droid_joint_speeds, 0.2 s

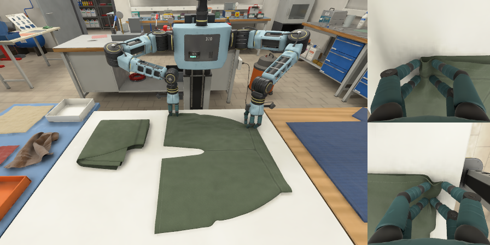R joints 86 56 -110 135 68 -74 -98, 328 -164 17, 6 0 -100, -100 0 -6, 19, tips 18 -4 132, 19 32 131, -19 10 133, -19 -8 132. L joints 102 56 -124 111 -95 63 55, 443 244 16, 6 0 -100, 100 0 6, 21, tips 18 13 131, 19 -24 131, -19 -25 131, -19 9 131. Torso joints 679. Base. Camera 1107 -108 571, -78 0 -62, 1 100 -1

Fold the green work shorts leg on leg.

[0.00, 0.00, 0.00, 0.00, 0.00, 0.00, 0.00, 0.94, -0.001, 0.019, -0.010, 0.000, -0.044, -0.010, 0.000, -0.032, -0.017, 0.000, 0.026, -0.017, 0.00, 0.00, 0.00, 0.00, 0.00, 0.00, 0.00, 1.00, 0.000, -0.088, -0.041, 0.000, 0.143, -0.064, 0.000, 0.142, -0.064, 0.000, -0.115, -0.080, 0.000, 0.000, 0.000, 0.00]
